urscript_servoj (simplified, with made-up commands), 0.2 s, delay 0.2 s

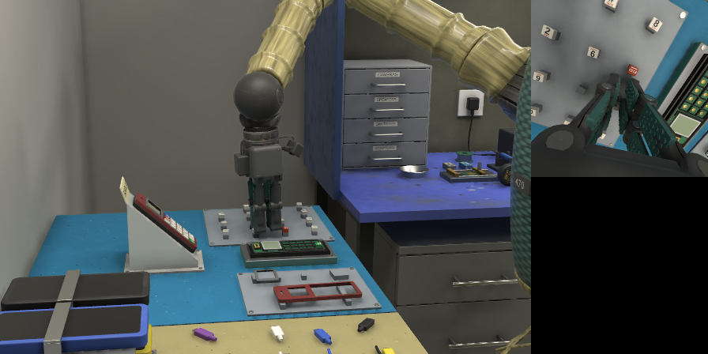R joints 128 39 46 121 -69 -63 -125, 610 -158 31, -6 -1 -100, -16 99 0, 11. Torso joints 523. Camera 753 1124 440, -11 -96 -25, -99 11 0
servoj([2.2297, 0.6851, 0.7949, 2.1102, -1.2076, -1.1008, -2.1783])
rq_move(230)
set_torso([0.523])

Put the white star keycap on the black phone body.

servoj([2.2524, 0.6845, 0.7943, 2.1128, -1.1835, -1.1060, -2.1263])
rq_move(242)
